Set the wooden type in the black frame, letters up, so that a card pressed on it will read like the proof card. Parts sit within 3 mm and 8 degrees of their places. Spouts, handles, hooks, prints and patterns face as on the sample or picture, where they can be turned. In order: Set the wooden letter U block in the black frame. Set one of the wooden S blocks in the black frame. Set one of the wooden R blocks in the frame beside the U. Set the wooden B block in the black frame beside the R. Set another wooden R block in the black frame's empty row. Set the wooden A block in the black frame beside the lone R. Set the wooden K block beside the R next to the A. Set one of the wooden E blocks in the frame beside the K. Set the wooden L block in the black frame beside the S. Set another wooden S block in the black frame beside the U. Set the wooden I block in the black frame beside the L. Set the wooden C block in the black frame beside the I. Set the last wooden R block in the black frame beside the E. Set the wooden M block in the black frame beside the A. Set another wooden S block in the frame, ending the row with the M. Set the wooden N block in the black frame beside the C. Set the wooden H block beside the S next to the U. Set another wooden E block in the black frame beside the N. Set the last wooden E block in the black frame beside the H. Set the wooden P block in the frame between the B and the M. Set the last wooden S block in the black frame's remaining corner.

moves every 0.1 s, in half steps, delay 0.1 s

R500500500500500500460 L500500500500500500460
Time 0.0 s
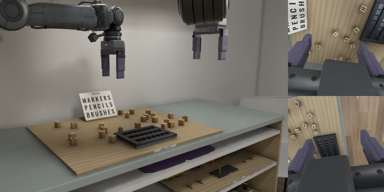C510 R555506469500600500561500421094e530473386 L472524491500600500561500421094e411475425

R500502496500500500460 L504502500500500500460
R503506488500500500460 L510506503500500500460
R511516467 L528516507
R518528439500500500460 L549530513500500500460
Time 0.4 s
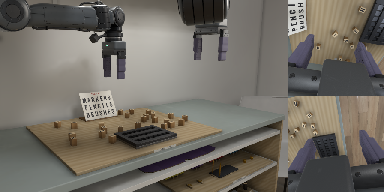C510 R556507467500600500561500421083e530474385 L474525491500600500561500421077e411475426

R524536418500500500460 L567540516500500500460
R527540408500500500468 L577546519500500500474
R529542404 L575546519
R529544404 L569542516
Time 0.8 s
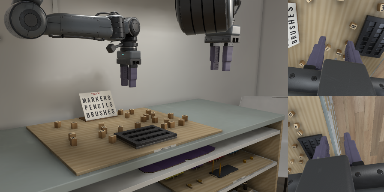C510 R561515449500600500561500421029e528479370 L489534495500600500561500421034e419479435

R529544402 L553530513
R529544404 L531516509
R527544404 L512508503
R527544404
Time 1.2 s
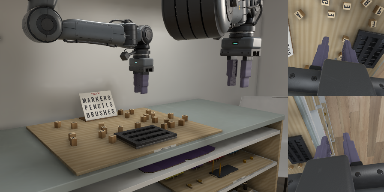C510 R568525428500600500561500421029e521482354 L498540498500600500561500421030e428482442

R527544404 L500500500
R529544404
R526540410
R524538418
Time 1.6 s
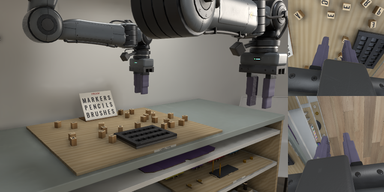C510 R574535406500600500561501421029e511482343 L498540498500600500561500421030e428482442

R518528437
R511516463
R505506484
hold
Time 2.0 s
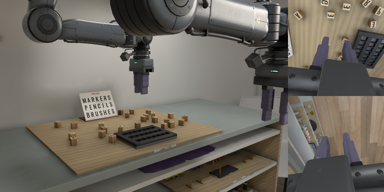C510 R577540395500600500561500421029e504482342 L498540498500600500561500421030e428482442

R500500500
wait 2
B500499502
B501498507
B503497513
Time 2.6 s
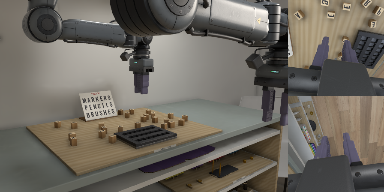C510 R577540395500600500561500421029e504482341 L498540498500600500561500421030e428482441

B504495520
B505492527
B506490534
B507489540
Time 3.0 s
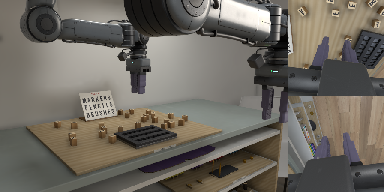C510 R580540400500600500565500424029e510482343 L495540499500600500566500424030e428482438

B509488545
L500500500 B510486551
B511485556
B512484561
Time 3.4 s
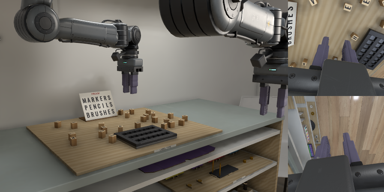C510 R584540414500600500575500434029e523482347 L486540499500600500575500434030e428482430

B513482565
B513481569
B514481573
B515480576
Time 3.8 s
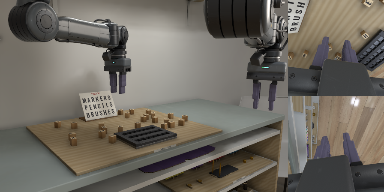C510 R587540434500600500587500450029e540482356 L474540498500600500587500450030e431482419

B516479579
B516479580
B516478581
B516478582
